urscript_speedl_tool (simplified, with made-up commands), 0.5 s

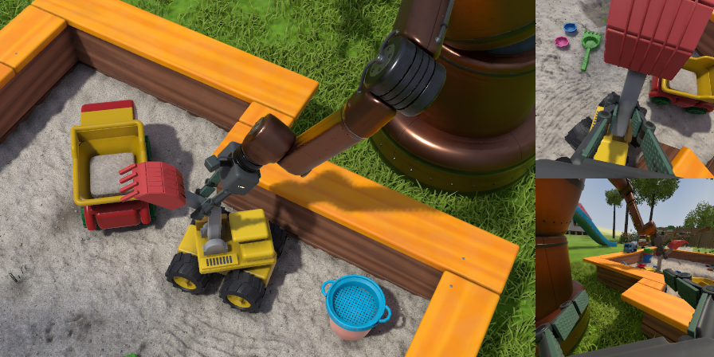R 141 1267 1535, 10 7 -99, -94 -33 -12, 138. L -128 1326 873, -58 81 -10, -17 0 99, 24. Camera 1667, 2 81 58, 100 -2 0

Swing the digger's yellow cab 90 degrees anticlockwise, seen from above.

right: speedl(in_tool([0.000, 0.000, 0.000, 0.00, 0.00, 0.00]), a=5)
right: rq_move(0)
left: speedl(in_tool([-0.009, -0.043, -0.005, 0.43, 0.00, -0.58]), a=5)
left: rq_move(227)
